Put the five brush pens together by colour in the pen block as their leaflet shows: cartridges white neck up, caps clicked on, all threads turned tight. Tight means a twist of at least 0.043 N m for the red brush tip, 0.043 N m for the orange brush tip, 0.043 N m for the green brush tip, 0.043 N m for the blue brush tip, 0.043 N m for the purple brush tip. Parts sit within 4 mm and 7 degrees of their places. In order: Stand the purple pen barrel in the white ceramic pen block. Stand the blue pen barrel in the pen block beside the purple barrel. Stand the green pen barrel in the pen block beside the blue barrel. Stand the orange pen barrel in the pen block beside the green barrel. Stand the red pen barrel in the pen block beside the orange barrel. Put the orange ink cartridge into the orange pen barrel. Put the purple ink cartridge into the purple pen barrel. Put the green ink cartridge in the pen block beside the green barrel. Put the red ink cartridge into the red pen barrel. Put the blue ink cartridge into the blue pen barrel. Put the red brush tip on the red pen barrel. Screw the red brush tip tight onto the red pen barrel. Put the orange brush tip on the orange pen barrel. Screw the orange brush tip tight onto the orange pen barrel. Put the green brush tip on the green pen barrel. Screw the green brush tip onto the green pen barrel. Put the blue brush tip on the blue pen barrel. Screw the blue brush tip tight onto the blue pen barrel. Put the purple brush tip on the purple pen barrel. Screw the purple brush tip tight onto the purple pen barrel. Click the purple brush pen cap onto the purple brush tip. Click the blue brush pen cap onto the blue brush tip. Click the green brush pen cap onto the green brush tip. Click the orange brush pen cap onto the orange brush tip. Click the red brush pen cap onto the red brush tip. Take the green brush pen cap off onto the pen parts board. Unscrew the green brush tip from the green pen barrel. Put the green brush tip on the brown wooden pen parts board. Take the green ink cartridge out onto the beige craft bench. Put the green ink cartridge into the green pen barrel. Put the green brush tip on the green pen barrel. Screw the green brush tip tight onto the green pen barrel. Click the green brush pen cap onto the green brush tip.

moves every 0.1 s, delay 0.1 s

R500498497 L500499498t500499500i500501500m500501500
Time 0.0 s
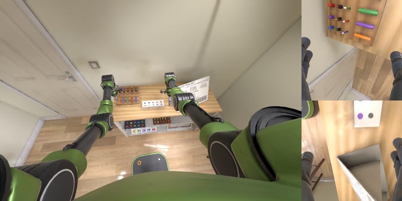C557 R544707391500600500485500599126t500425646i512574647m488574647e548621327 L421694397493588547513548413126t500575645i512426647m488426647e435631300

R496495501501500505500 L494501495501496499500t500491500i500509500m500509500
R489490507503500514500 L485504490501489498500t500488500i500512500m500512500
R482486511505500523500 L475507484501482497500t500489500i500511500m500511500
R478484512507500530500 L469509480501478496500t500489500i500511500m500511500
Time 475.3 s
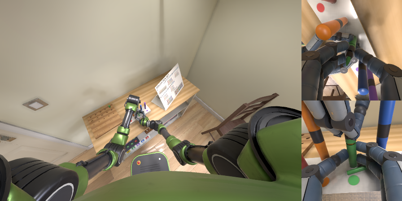C557 R470718359442511580581500559008t500488644i512512646m488512646e547655267 L470706361499599490493510599007t500513645i512488646m488489647e451652264

L497499498501439499500t500498499i500501499m500502499
L498498498502435500500t500492497i500503498m500505498
L498497498502434500500t500487494i500506497m500509496
L499497498502437500500t500487494i500507497m500510496
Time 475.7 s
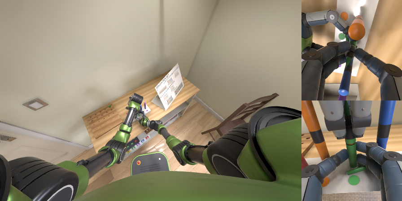C557 R470718359441511580581500559007t500488644i512512646m488513646e547655266 L469706360508599493428510568005t500512645i512490646m488490647e453651268

L499497498501454500500i500508497m500511495
L499497499500473500500
hold
Lt500490496
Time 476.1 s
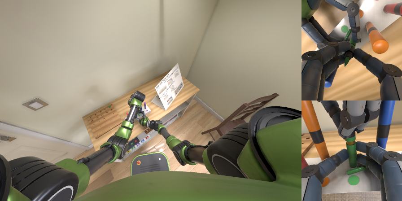C557 R470718359442511580581500559007t500488644i512512646m488512646e547655266 L469706360510599500403510524003t500510644i512490646m488490646e455649273

hold
hold
L501496499
L501493499
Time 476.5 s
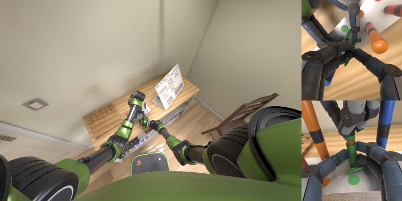C557 R470718359442511580581500559007t500488644i512513646m488512646e547655266 L469706360510599499403510521003t500510644i512490646m488490646e455649273

L501489499
Rt500517492i500484493m500483492 L500485498
Rt500506498i500494498m500494498 L500478498
Rt500499500i500501500m500501500 L499471499
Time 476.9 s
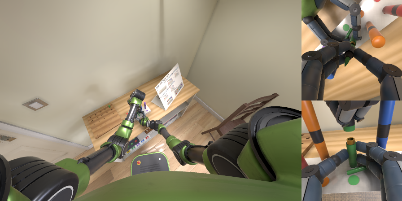C557 R470718359442511580581500559008t500488644i512513646m488513646e547655266 L469701360510599499403510521003t500511644i512490646m488490646e456649273

Rt500498500i500502500m500502500 L494462500
Rt500497500i500503500m500503500 L486459502500499500500
Rt500497500i500503500m500504500 L468475505500497499500
R501499498i500503500 L450497507499495498500
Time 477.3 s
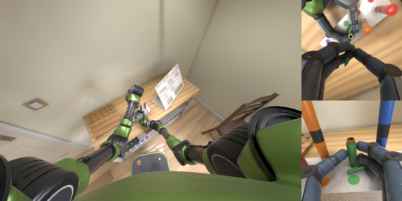C557 R470718359442511580581500559014t500484644i512516647m488516647e547655266 L466688360510599500403510521003t500511644i512490646m488490646e455648275

R505498492t500498501i500503500m500503500 L438517509499492498500
R511497485t500498501 L436528509499490498500
R516497481503500498500t500497501 L438533509499490498500
R519496482507498496500 L439536508499490498500
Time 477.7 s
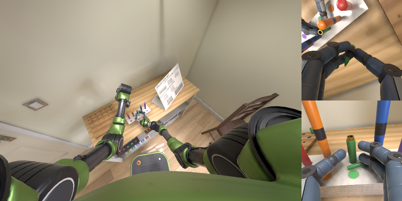C557 R472718356441511580581500559020t500482645i512519647m488519647e549656263 L447693364513599499402513512003t500511644i512490646m488490646e449648276

R520497487513496493500 L440536509500491498500
R520497492519494491500 L440537509500492498500
R520498495524492488500 L442537509
R520498497528490485500 L444535509501497500500
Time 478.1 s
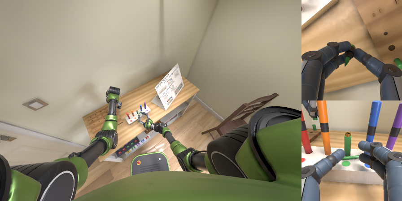C557 R480716351438503578577482561022t500480645i512519647m488519647e553656257 L422708368517599499401517500003t500511644i512490646m488490646e441646282

R519498499530490484500 L451531508501499501500
R519497500531490483500 L459526506
R518497500530490483500 L469521504
R517497500530489483500 L477515503
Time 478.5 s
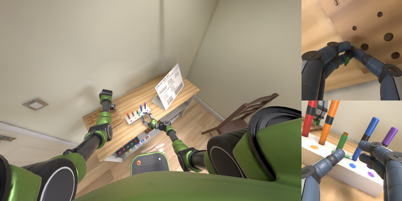C557 R487715350427489568561444556022t500480645i512519647m488519647e553656258 L405720371517599500401517498003t500511644i512490646m488490646e433640289

R517497501530489484500 L487508501
R517497502531489484500
R517497502531490484500
R516497501531490483500 L500499499
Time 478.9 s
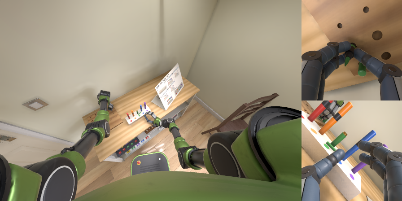C557 R493714351416482551540415536022t500480645i512519647m488519647e553656261 L400723371516599500401516498003t500511644i512490646m488490646e430637292

R516496501531490483500
R517496502530490483500
R518496502530490484500
R518496502530490484500
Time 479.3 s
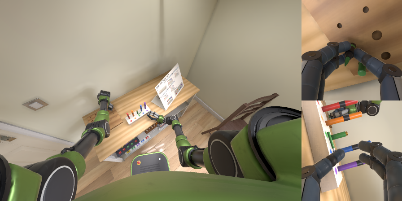C557 R498714351408484535520402508022t500480645i512519647m488519647e554656262 L400723371516599500401516498003t500511644i512490646m488490646e430637292

R519495502529490484500
R520495502527490485500
R519495501523492488500
R517496501518494491500
